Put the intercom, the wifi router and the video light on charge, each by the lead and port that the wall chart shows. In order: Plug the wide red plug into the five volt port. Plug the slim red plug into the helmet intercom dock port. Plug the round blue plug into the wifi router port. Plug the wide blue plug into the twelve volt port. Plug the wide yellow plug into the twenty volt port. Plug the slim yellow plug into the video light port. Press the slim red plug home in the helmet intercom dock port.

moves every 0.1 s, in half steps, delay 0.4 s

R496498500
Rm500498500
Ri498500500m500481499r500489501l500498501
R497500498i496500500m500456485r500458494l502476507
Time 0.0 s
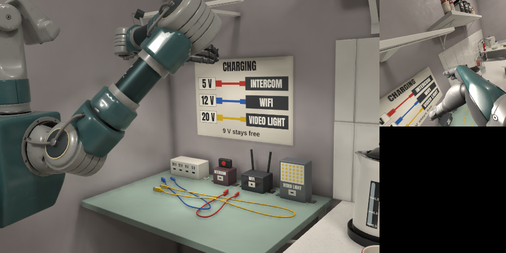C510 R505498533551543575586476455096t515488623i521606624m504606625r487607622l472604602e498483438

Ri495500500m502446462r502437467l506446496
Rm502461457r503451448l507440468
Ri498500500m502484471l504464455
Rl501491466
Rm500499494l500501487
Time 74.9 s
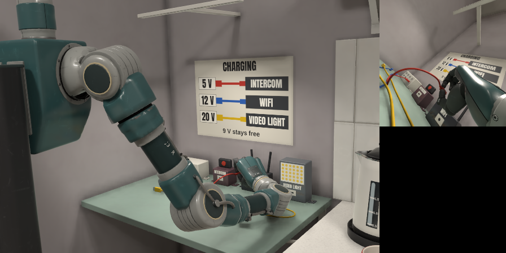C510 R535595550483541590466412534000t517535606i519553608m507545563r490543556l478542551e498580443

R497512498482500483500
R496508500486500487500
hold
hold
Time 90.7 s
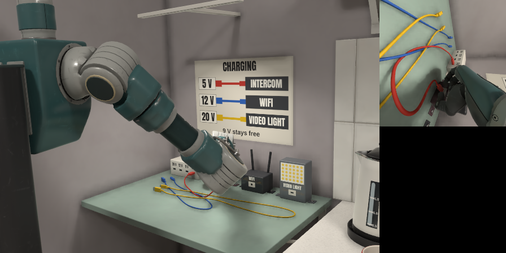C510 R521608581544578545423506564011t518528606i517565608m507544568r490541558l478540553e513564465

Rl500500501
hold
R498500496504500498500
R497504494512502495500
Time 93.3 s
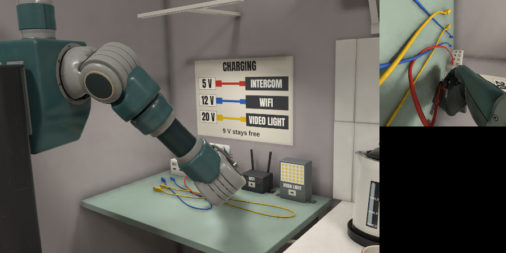C510 R521609580550566556425501566002t517534605i518558608m506544572r490540564l479540558e511569457

R502498497500500500500t502510495i503485491m500500497r500500497l500501498
R499498497497502505500t502515491i503482487m500500497r499501498l500501498
R498496499496506511500t502516491i500482487l500501498
R500494500494508515500t504518490i503480486m500501498r500501499
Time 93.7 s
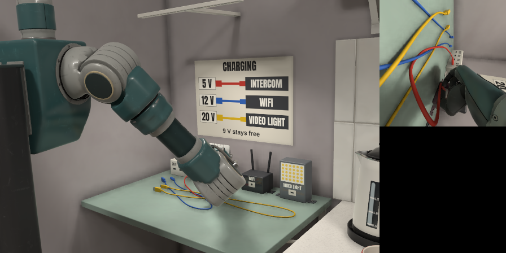C510 R521609580550566556424501566001t517535606i518558609m506544568r491540560l479540555e511569457

R502492501494508515500r500501499l500501499
R502492504497506510500i504480486m500501499r500501499
R506492506500504504500
R508494507
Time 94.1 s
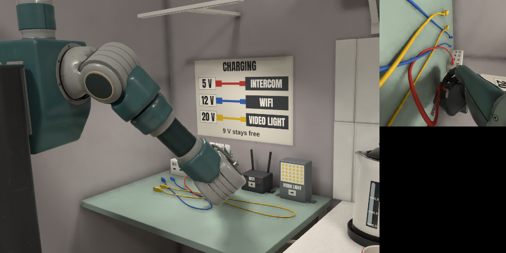C510 R521610579548569554425500566001t517535606i519557609m506544564r490541558l479541552e511569458

R511494509r500501499
R513496510
R516496512
hold
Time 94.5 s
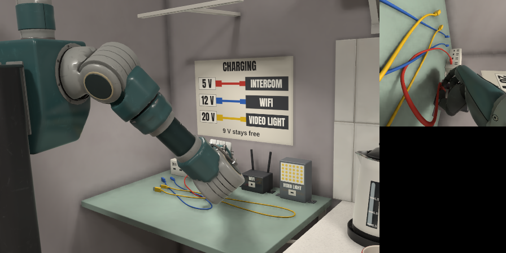C510 R520609580544574550428496569002t517535606i518557609m506545563r490542557l478542551e511568459

hold
hold
hold
hold
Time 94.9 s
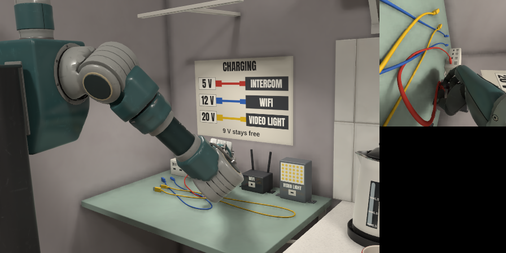C510 R521609581544574550428496569002t520534606i519557609m506545563r490543556l478542551e511568461

hold
Rt498517490
hold
hold
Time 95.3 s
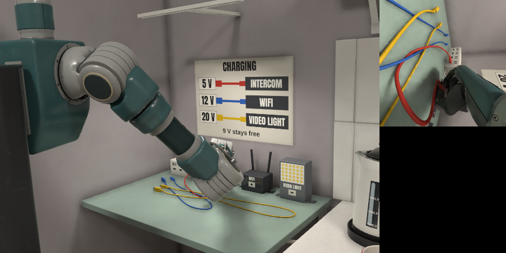C510 R521609581544574550428496569002t521535606i518557609m506545563r490543556l478542551e511568461

hold
hold
hold
hold
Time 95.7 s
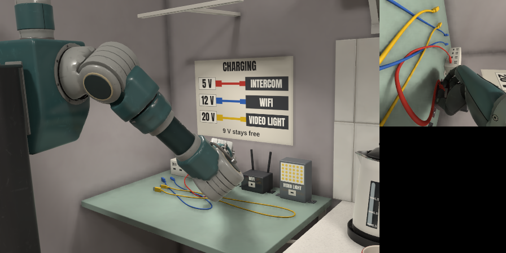C510 R521609581544574550428496569002t520535606i518557609m506545563r490543556l478542551e511568461

hold
hold
hold
hold
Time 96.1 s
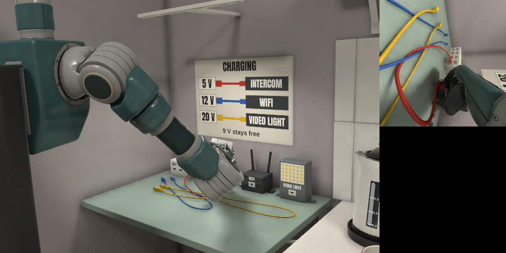C510 R521609581544574550428496569001t519535606i519557609m506545563r490543556l478542551e511568461

hold
hold
R509496501499494502500
R509494501496486502500
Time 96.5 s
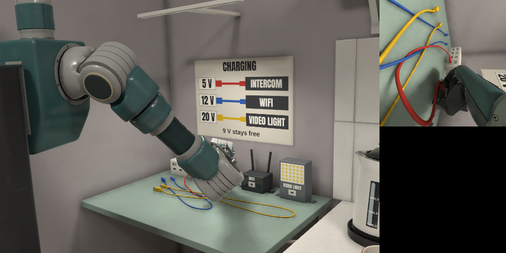C510 R521609581544574550428496569001t519535606i519557608m506545563r490543556l478542551e511568461

R509494501495480504500
R511494502495482504500
R510494503498488503500
R510494506
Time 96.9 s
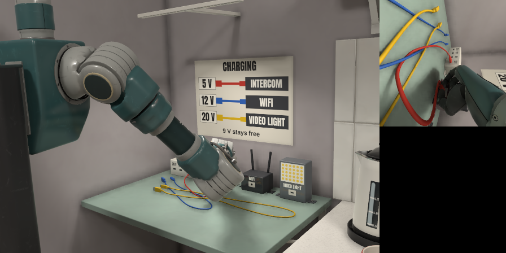C510 R521609581543575551427496568001t519535606i519557608m506545563r490543556l478542551e511567461

R513494510
R515494511
hold
hold
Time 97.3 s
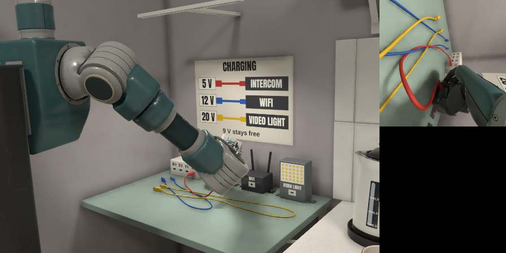C510 R522609581535578553419496559001t518535606i519557608m506545563r490543556l478542551e514564463

hold
hold
hold
Rt500517492i504480486
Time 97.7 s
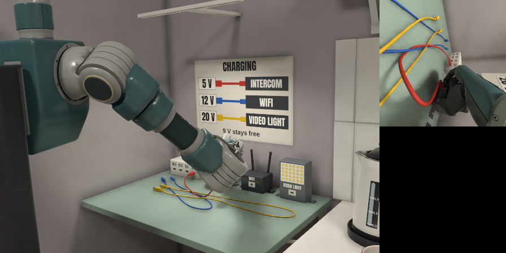C510 R522608581534578553419496559001t518535606i519557608m506545563r490543556l478542551e514564464

hold
hold
R503500502
R499500497
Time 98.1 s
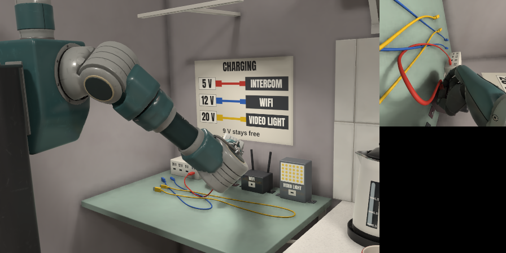C510 R523608582534578553419496559001t518535606i519557608m506545563r490543556l478542551e514564465

R496502495
R494500494
R494500494
hold
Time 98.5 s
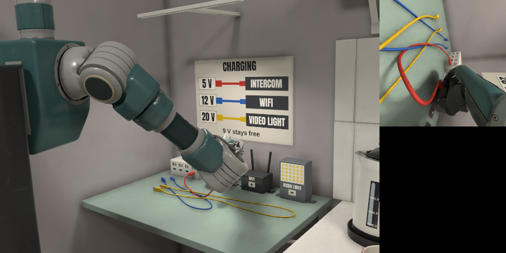C510 R523608582534578553419496559001t518535606i519557608m506545563r490543556l478542551e514564465

hold
Rt501509495i502489493
Rt501500500i500499500
Rt500499500i499501500
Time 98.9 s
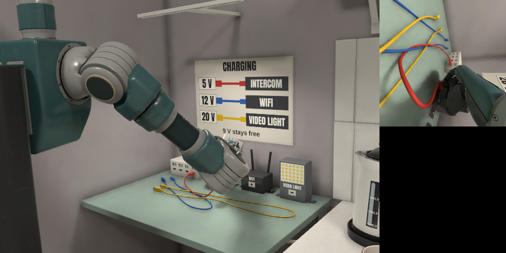C510 R522609581535577553420496559001t516535606i519557609m506545563r490543556l478542551e514564463

Rt500498500i499502500
R497498498t500498500i500502499
Rt500497500i500502499
Rt500493501i499508499m500499504r500500503l501498502
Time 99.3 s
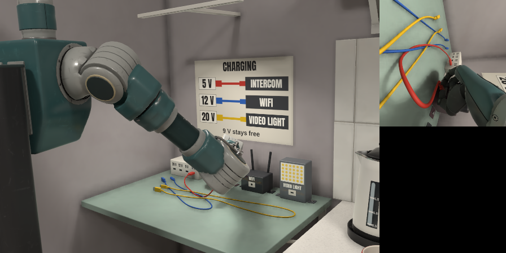C510 R522609581535577553420496559002t517534606i520557609m506545563r490543556l478542551e514564463

Rt501496500i499507499m500500506r500499504l500499502
Ri499504499m500500506r500498507l500498505
Rm500500506
Rm500499505r500500503
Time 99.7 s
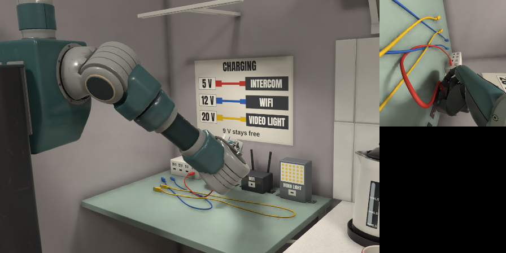C510 R522609581535578553419496559006t517532607i519560609m506545563r490543556l478542551e514564463

Rr500500502l500500502
Rr500500502
Rm500500501l501500502
R494488494r500500501
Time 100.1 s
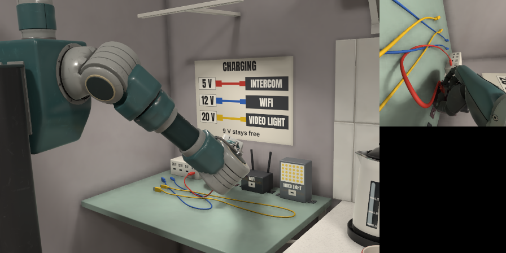C510 R522609581535578553419496559013t517527607i518566608m506544570r490541563l478539556e514564463

R490472489
R482460480l500500501
R473456470
R471460467
R473466470
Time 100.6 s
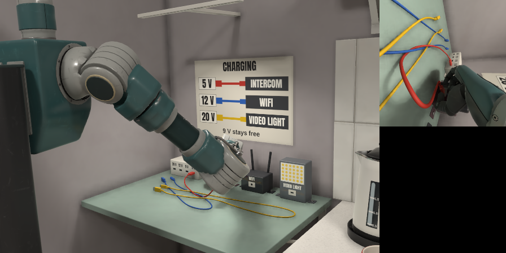C510 R522608581535577553419496559012t517528607i517566608m506543574r490541565l479539559e514564463

R481476482
R490490489
R495496497
hold
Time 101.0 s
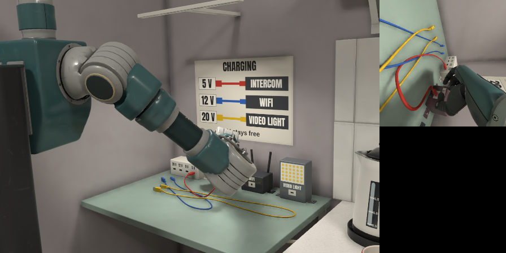C510 R518600576535577553419496559012t517528607i517566608m506544574r490541566l479539559e517563457

hold
hold
hold
hold
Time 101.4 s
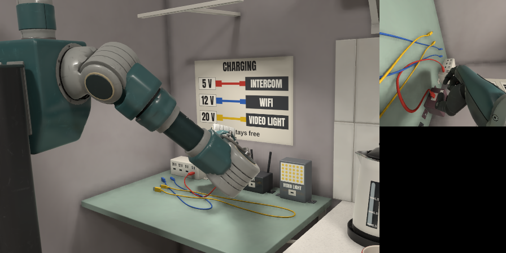C510 R515598573535578553419496559012t517528607i517566608m506544574r490541566l479539560e518563455

R496498500
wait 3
R489500507494514506500
R478500515486528515500
R464502525480540523500
R462502529478548526500e450526557
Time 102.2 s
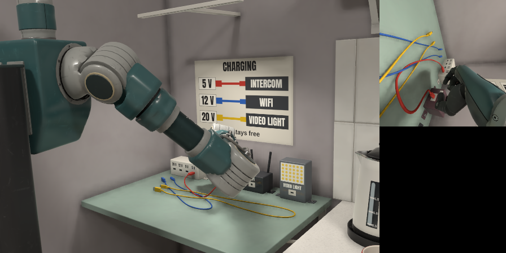C510 R515597574535577553419496559012t517528607i517566608m506544574r490541566l479539560e518563455

R458504531478556526500
R457504533479562527500
R457506533482564527500
R457506533485566526500
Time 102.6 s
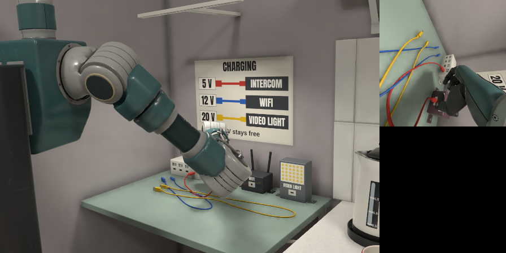C510 R511598577534586538434494575012t517528607i517566608m506544574r490541566l479539560e515565460

R457506530489566523500
R457504530493568519500e441502553
R458506529496568519500e463490548
R458506529500570516500e481478549
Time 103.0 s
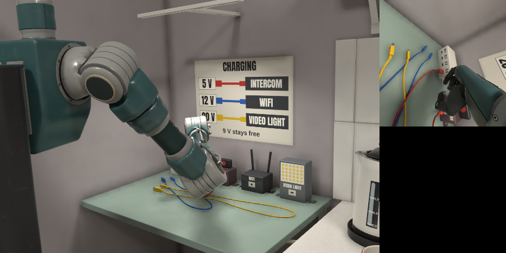C510 R503600583527596512472496596012t517528607i517566608m506544574r490541566l479539560e502570473

R459506530504570516500e475480546
R458506529508570514500e453488544
R457506526512568512500
R455504525514566508500
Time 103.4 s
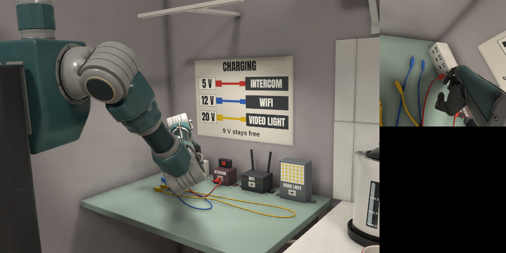C510 R494602588514599498519499598012t517528607i517566608m506544574r490541566l479539560e491570483

R460506521515560506500e440488535
R466506519516552505500e462480533
R472504516515544502500e480476530
R476504514513536501500e483478529
